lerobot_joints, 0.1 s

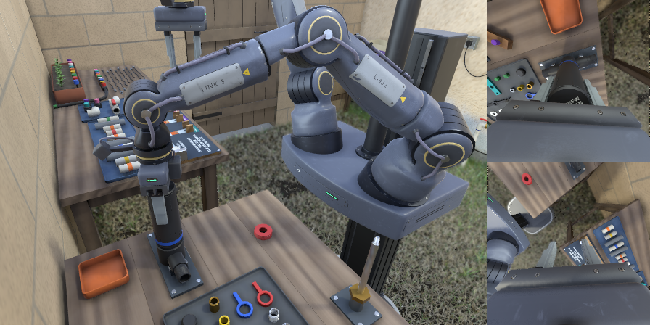R joints -11 13 1 78 -20 93 132, 444 -233 381, 0 0 -100, 87 -49 0, 50. L joints -39 67 -38 53 17 73 171, 598 -6 153, 0 0 -100, -37 -93 0, 57. Torso joints 575. Base. Camera 694 496 556, -42 -74 -52, -87 49 0
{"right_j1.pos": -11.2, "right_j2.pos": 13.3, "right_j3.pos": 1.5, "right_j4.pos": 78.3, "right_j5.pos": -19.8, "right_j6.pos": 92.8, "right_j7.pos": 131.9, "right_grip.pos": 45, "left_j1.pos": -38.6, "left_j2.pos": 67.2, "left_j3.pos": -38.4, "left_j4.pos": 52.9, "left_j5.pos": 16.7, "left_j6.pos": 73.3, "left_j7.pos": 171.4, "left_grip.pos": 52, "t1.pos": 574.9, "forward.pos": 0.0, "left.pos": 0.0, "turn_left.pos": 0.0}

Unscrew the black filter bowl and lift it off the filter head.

{"right_j1.pos": -11.2, "right_j2.pos": 13.3, "right_j3.pos": 1.5, "right_j4.pos": 78.3, "right_j5.pos": -19.8, "right_j6.pos": 92.7, "right_j7.pos": 131.9, "right_grip.pos": 45, "left_j1.pos": -38.6, "left_j2.pos": 67.0, "left_j3.pos": -38.4, "left_j4.pos": 52.4, "left_j5.pos": 16.6, "left_j6.pos": 73.9, "left_j7.pos": 171.3, "left_grip.pos": 43, "t1.pos": 574.9, "forward.pos": -0.2, "left.pos": -0.2, "turn_left.pos": 0.0}
